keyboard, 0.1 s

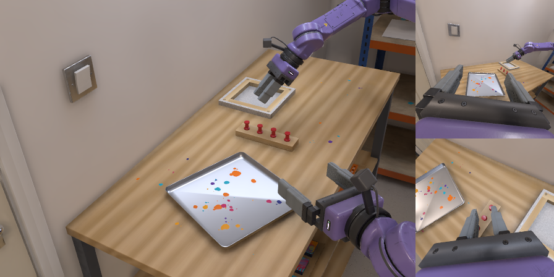R 128 678 1208, -63 76 -17, -22 3 97, 30. L 151 518 617, -46 7 89, 89 5 46, 94. Base. Camera 819, -3 56 83, 100 5 0

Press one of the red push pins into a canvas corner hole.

R> a6 f13 i1 e1 l3
